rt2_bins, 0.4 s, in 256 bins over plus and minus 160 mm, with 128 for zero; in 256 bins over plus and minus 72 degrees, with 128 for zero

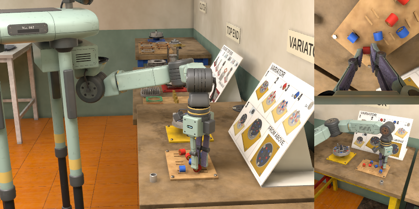R 378 -557 40, 0 0 -100, 90 43 0, 19. Base. Camera -174 -1504 555, 39 87 -30, 91 -41 -1

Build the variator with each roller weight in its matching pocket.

0 128 128 132 128 128 128 228 128 128 128
